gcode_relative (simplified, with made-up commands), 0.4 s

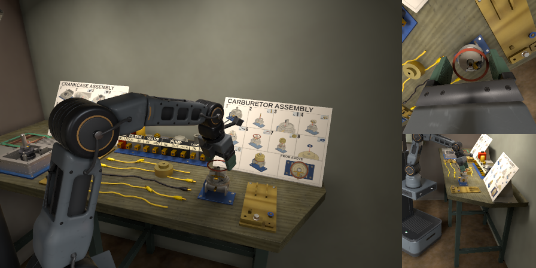R 541 123 137, 37 9 -92, 25 -97 0, 75. Base. Camera 92 -457 514, 50 78 -37, 85 -53 2

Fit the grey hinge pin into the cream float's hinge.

G91 G1 X26.4 Y-9.9 Z13.7 A0.0 B0.0 C0.0 S73.5
